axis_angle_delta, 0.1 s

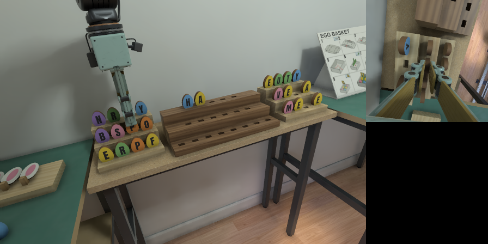R 935 251 915, 1 0 -100, -100 -6 -1, 10. Base. Camera 370 234 1144, 86 -24 -44, -32 -94 -11

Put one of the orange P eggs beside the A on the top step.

position: 0.0 -0.1 3.1; rotation: 0.10 -0.97 -0.21 0.1; gripper: 0.0
base: 0.0 0.0 0.0
